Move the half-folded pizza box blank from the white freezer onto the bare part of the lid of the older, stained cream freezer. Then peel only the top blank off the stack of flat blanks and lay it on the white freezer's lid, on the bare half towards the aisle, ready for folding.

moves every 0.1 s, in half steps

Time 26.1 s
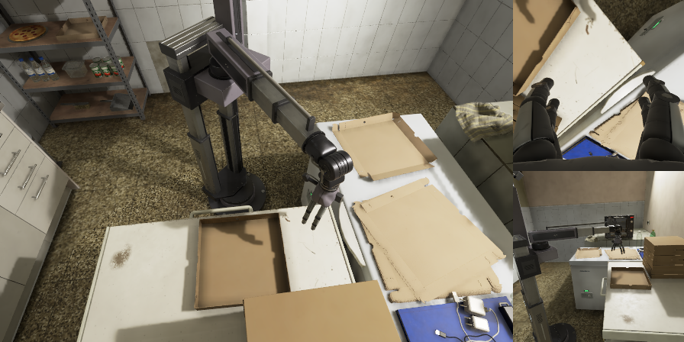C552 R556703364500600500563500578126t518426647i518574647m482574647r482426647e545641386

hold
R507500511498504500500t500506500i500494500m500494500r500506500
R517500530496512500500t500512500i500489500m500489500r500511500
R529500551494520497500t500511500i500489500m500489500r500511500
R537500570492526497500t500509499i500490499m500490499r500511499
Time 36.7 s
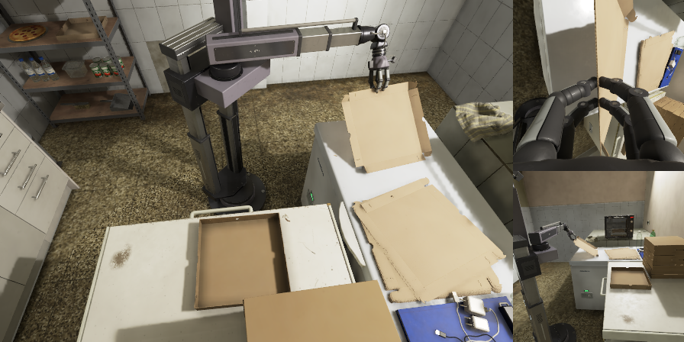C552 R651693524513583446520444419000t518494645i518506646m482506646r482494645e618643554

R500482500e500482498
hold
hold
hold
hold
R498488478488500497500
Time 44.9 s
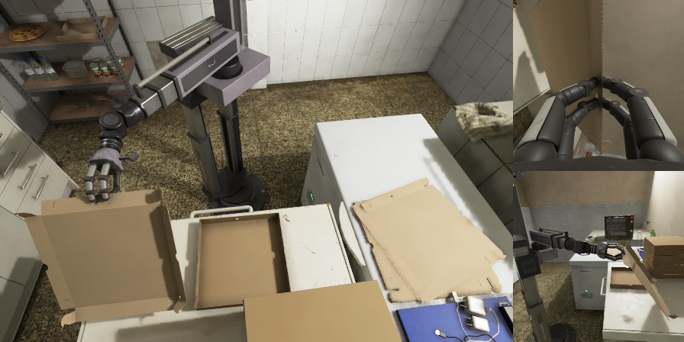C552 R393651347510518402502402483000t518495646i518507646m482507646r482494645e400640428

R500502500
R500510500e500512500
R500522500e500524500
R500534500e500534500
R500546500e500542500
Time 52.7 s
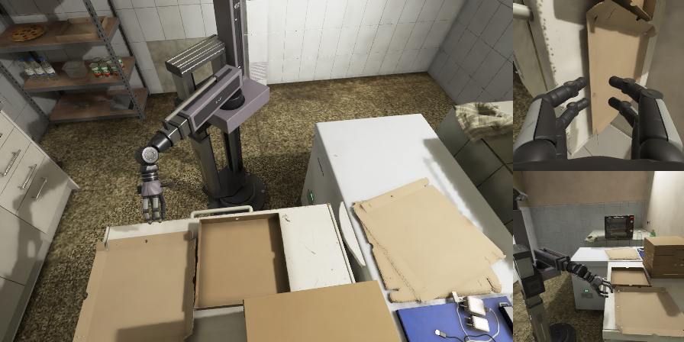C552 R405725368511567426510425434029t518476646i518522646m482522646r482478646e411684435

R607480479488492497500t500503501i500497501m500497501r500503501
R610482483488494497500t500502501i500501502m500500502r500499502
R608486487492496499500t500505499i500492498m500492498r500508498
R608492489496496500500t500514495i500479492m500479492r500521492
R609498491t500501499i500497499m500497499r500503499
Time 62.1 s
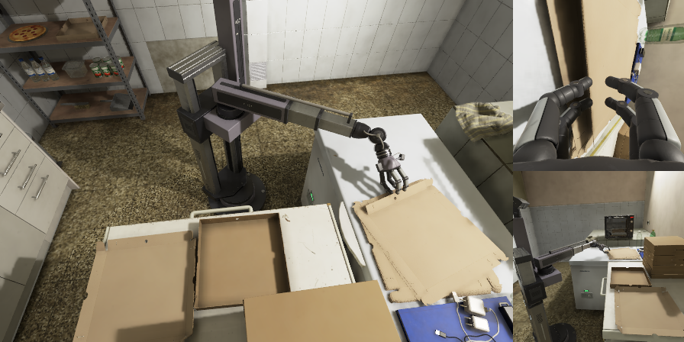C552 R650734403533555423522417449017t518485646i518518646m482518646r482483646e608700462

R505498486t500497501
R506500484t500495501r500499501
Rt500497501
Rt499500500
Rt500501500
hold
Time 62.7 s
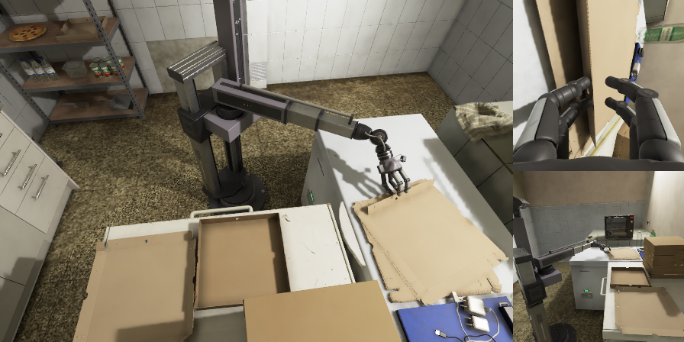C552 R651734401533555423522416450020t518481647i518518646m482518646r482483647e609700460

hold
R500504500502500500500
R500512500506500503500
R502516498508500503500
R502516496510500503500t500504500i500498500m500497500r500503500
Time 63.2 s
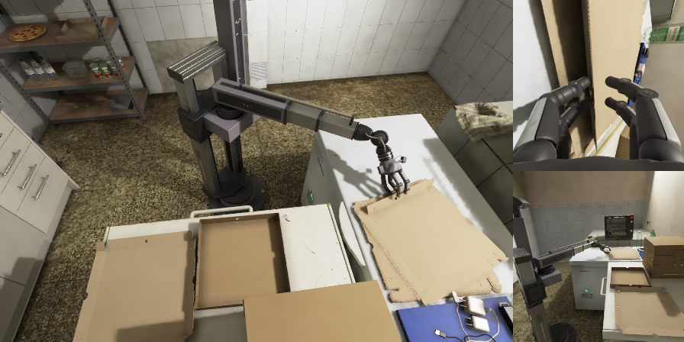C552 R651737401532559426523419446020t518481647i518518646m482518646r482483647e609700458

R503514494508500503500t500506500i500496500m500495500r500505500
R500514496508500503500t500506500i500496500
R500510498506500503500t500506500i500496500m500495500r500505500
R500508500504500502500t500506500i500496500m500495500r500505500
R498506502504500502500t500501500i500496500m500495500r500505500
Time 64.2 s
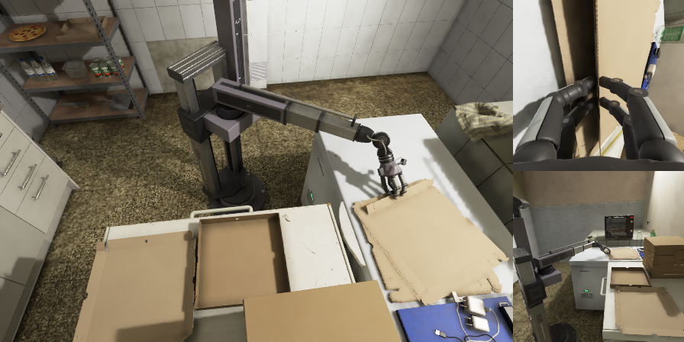C552 R651740401530564430525423441002t518489647i518507647m482507647r482492648e610700456

Rt500510496i500488494m500486493r500515493
Rt500515493i500482489m500479488r500522487
Ri500481489m500479488r500523487
hold
Ri500482490
Rr500521488
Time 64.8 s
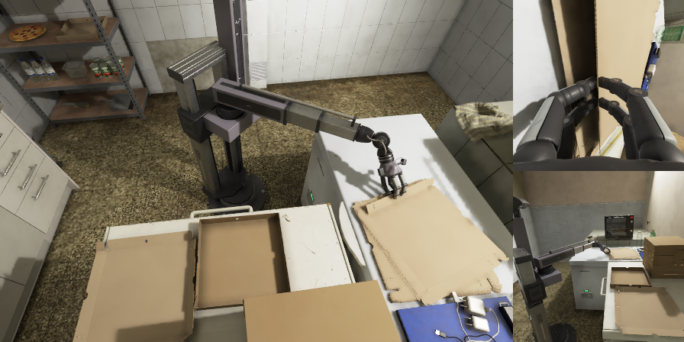C552 R651740401530564430525424441000t518493645i518505645m482505646r482493647e610700456

R500490500e500490498
R500474500e500474498
R500458500e500462500
R500448500e498456502
R500444500e498456504
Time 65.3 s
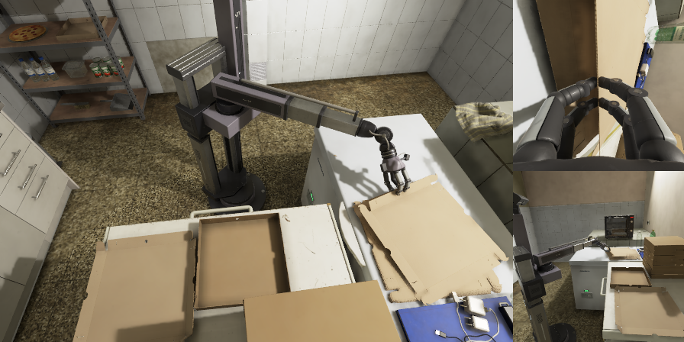C552 R651731401531564429525423442000t518493645i518505645m482505646r482493647e610693456

R500448500e498456502
R500460500e502458498
R500476500e502470496
hold
hold
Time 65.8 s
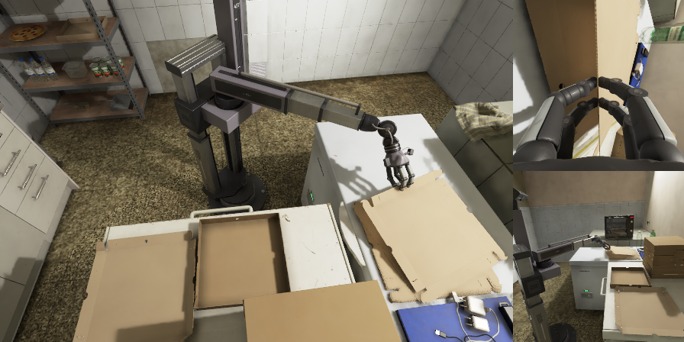C552 R651724401530565430525424441000t518493645i518505645m482505646r482493647e610684456

hold
hold
R500500522
R501500546500502500500
R503500569500504500500
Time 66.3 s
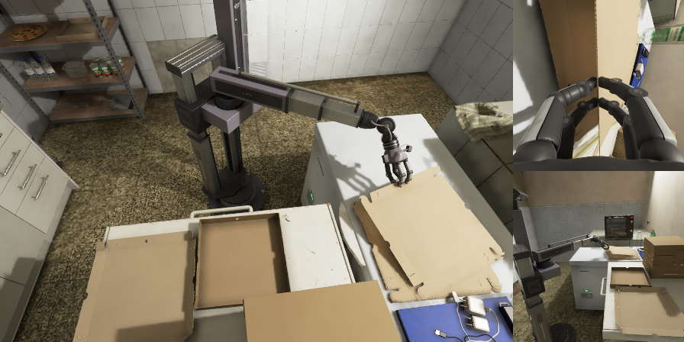C552 R651724408530564429525424440000t518493645i518505645m482505646r482493646e610684460

R505500585500506500500
R506500599500506500500
R505500607500506500500
R505500609500506502500
R507502609502506502500
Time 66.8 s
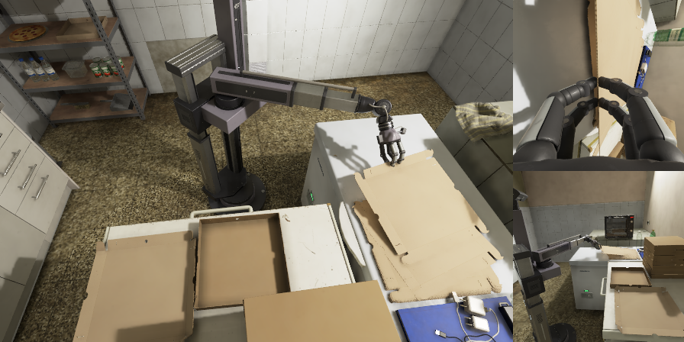C552 R653724436525564428522424439000t518493645i518505645m482505646r482493646e613684485

R507504607502506500500
R505504607504506500500
R505506609504506500500
R505508605506506501500
R507512607508506503500
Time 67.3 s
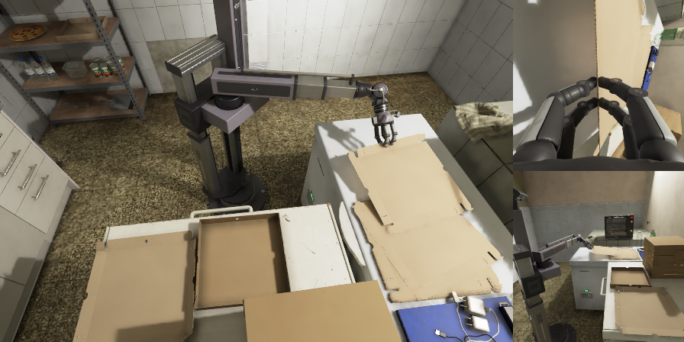C552 R654725465521567429518426435000t518493645i518505645m482505646r482493646e616684510

R507514607510506503500
R507516607510506503500
R505516605512506503500
R507518605514508503500
R507520607514508503500
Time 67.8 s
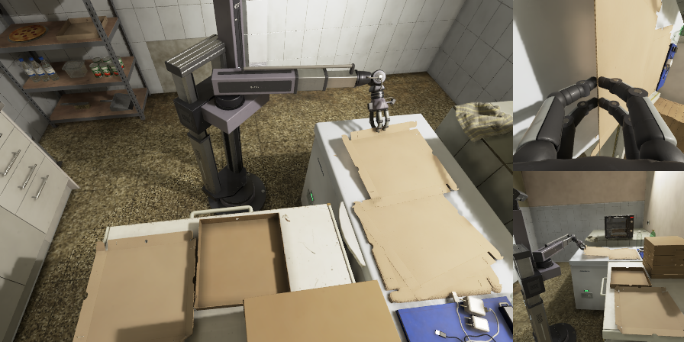C552 R656730495514574435515433427000t518493645i518505645m482505646r482493646e622684532

R507522605516506504500
R506524599520506504500
R505532593526506505500
R504536577531504507500
R501532546532502505500
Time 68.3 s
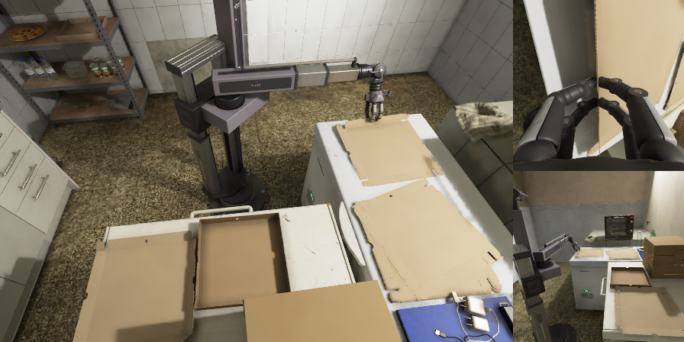C552 R657738520508587452514452414000t518493645i518505645m482505646r482493646e627684547

R502526522530502505500
R499518508524500504500
R500512504516500504500
R500506502508500501500
hold
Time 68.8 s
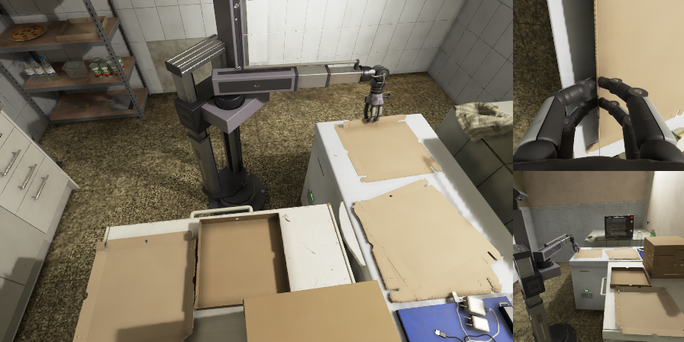C552 R657742522505594466515466407000t518493645i518505645m482505646r482493646e629684542

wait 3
Rt500506497i500491496m500489495r500511495
Rt500501500i500499500m500499500r500501500
Rt500499500i500501500m500501500r500499500
R500502498t500498500i500502500m500502500r500499500
R500502498t500498500i500502500m500502500r500498500
Rt500497500i500503500m500503500r500498500
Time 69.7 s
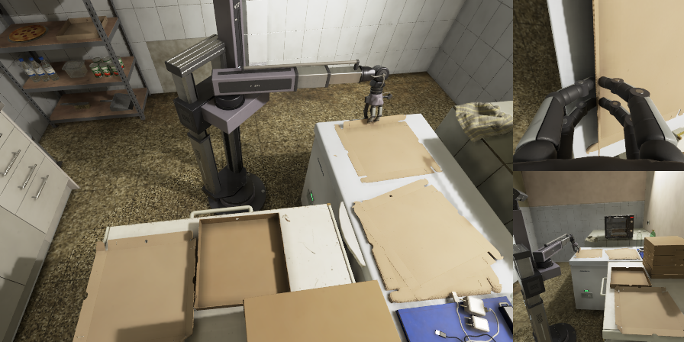C552 R657742522505594466515466407001t518491646i518508646m482507646r482491647e629684541

Rt500492500i500509500m500510500r500490499
Rr500491499
Rt500495501i500508501r500493500
Rt500498501
R500500504
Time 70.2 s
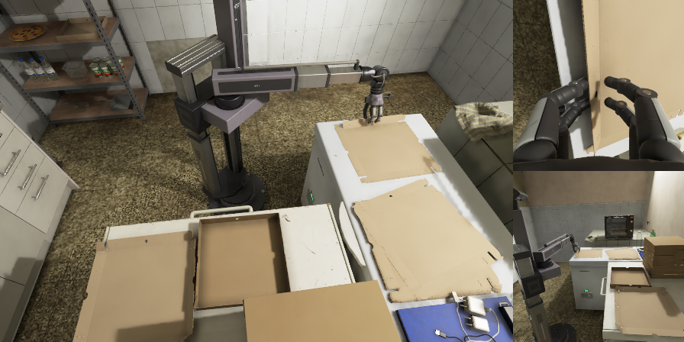C552 R657742522505594466515466407018t518483647i518517646m482517646r482482647e629684541

R499500510
R496502516504500500500m500501500
R496506518508500501500
R498508516514500503500
R498510516520500504500
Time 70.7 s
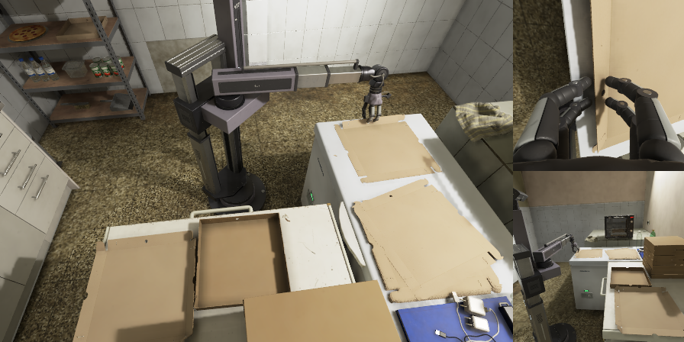C552 R656743526504596472515471405019t518482647i518518647m482518646r482482647e629684542

R499512514522500502500
R497510510524500502500
R499508506524500504500
R500504502522500504500
R500500502508500501500
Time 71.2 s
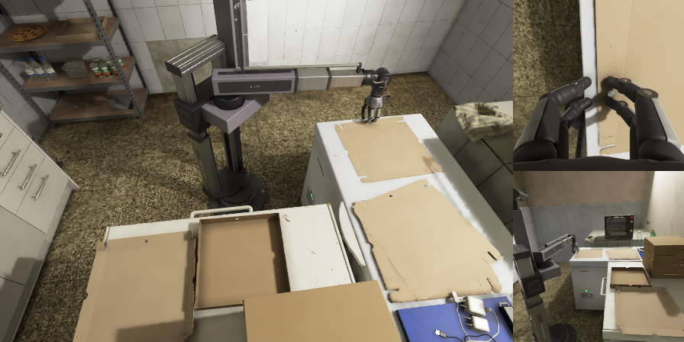C552 R656746529501600493516492402019t518483647i518518647m482518646r482482647e630684533

R500496504488500499500t500499500
R499492510474500497500
R497488512468500495500
R496482518464500494500
R496478522464500494500
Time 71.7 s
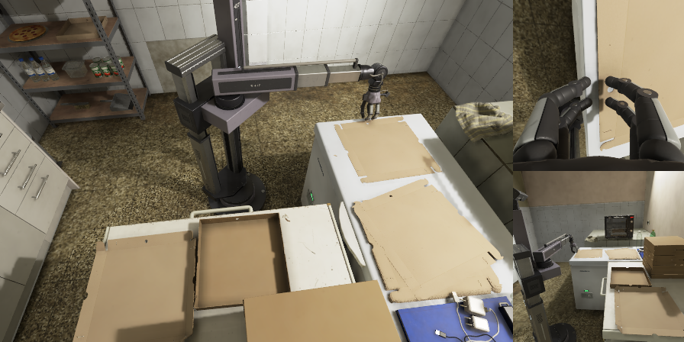C552 R656743531504596471515470406020t518482647i518518647m482518646r482482647e628684547

R497476526466500495500t500495500i500506500m500505500r500495500
R495470530466500495500t500489500i500511500m500511500r500489500
R495466534466500495500t500484500i500516500m500516500r500484500
R495466534468500495500t500485500i500516500m500516500r500484500
R495468530472500495500
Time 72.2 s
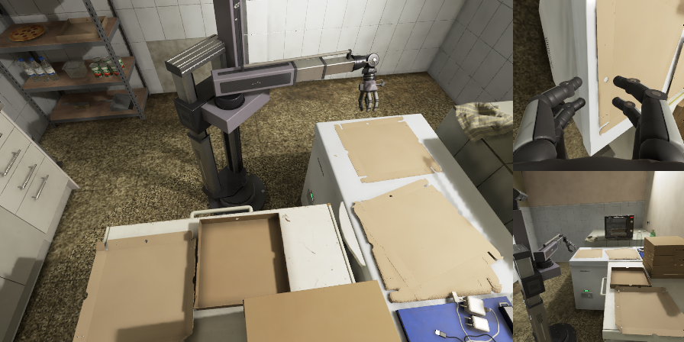C552 R654734539509581443513442420049t518467647i518532647m482532646r482468647e625684568

R498472524478500496500
R499482514486500499500
R499494506494500499500
hold
hold
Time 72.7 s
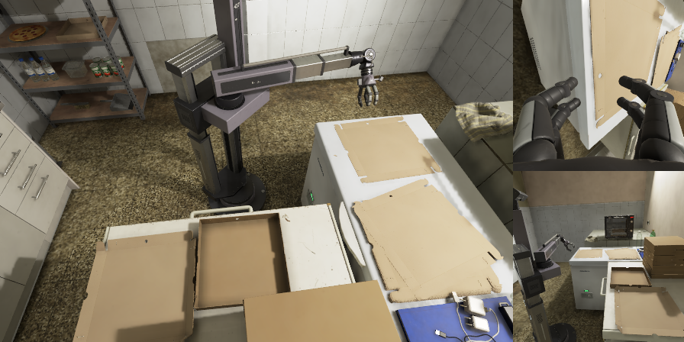C552 R654730542511574434512433427059t518462647i518538647m482538646r482462647e623684576

hold
R500500500
hold
hold
hold
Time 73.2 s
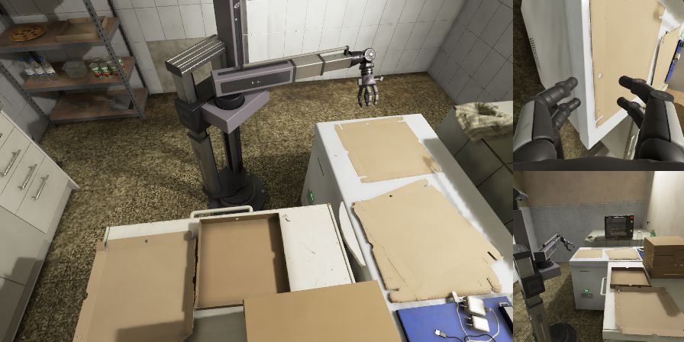C552 R654730542510574434512433427059t518462647i518538647m482538646r482462647e623684576

hold
hold
hold
hold
hold
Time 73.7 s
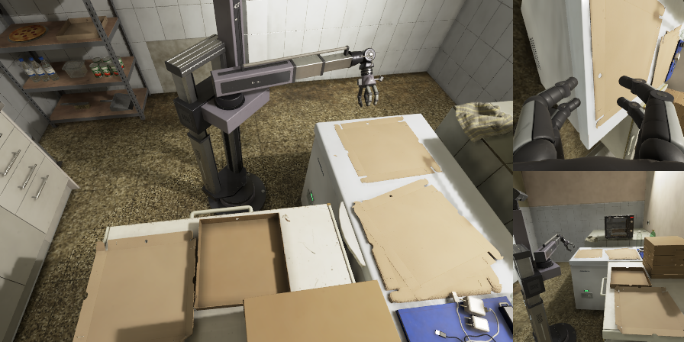C552 R654730542510574434512433427059t518462647i518538647m482538646r482462647e623684576

done
